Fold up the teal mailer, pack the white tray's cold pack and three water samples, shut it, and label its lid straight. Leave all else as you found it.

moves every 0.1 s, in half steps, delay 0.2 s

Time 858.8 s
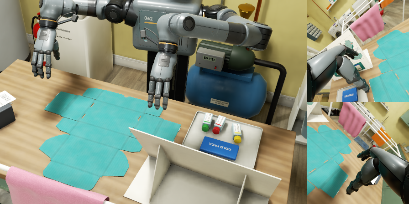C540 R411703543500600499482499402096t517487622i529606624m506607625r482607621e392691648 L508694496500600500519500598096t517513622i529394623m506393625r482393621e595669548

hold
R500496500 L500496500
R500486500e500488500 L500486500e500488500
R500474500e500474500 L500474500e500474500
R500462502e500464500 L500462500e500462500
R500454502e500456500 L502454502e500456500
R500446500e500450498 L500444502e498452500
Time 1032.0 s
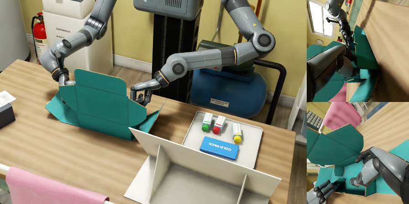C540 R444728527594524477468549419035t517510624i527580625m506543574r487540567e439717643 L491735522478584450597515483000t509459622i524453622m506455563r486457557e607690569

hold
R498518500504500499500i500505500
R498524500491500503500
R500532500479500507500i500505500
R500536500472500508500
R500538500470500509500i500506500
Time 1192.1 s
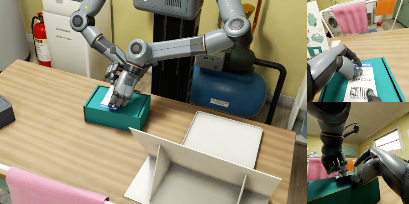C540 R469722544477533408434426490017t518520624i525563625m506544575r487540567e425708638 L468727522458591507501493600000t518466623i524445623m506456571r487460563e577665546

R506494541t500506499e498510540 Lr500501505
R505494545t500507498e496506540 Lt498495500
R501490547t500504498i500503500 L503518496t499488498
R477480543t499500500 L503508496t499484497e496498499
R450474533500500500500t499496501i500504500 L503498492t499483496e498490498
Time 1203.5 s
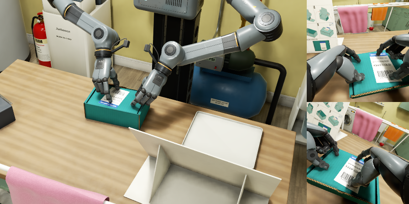C540 R466727536528595486469495405046t521504624i527589625m506544575r487540567e401676635 L490728529447584512514495599024t517481624i526426625m506456575r487460567e605662555

Rt486499499
hold
R486526502t487501499
R481526503t487501499 Lt497503500
R479528503t487502499
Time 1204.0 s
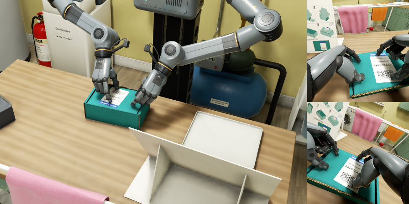C540 R466727536528595486469495405047t518503623i527589625m506544575r487540567e401676635 L490728529447584511514495599025t517482623i526426625m506456575r487460567e605662555

R480528501
R480528501t488503499
R480528501 L499522496i501494501
R480528501
Rt488504499
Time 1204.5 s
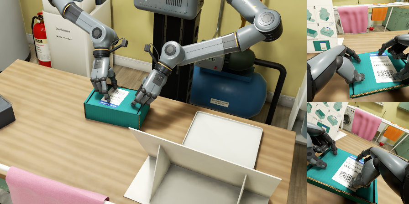C540 R465727537528595486469495405047t517503623i527589625m506544575r487540567e400675636 L490728529447584511514495599025t517482623i526426625m506456575r487460567e605662555

hold
hold
R486528498t488505500 L499510496
L499498496
Rt488506500 L499486494t498501500i500495501
R488528500 L495476495500502498500t502497500i500503500
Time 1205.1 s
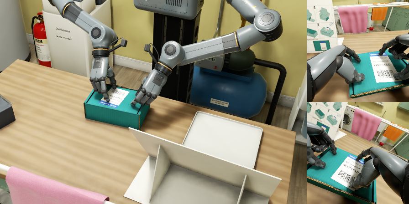C540 R464727537528595486469496405047t517503623i527589625m506544575r487540567e400675637 L490728530448584512514495599027t515483623i526425625m506456575r487460567e605662554

R492520501496500501500 L491480503490510498500t502495500i499507499
R494510499496502499500t489508499 L488490510478520497500t502494500i499509499
R492496499497504495500 L486496512474524496500i499506499
R486484500495504493500 L486496512474524496500t501496500
R472482508495504491500t501502500 L488496512472524496500t501493499i499508498m500500499r500500499e498498498
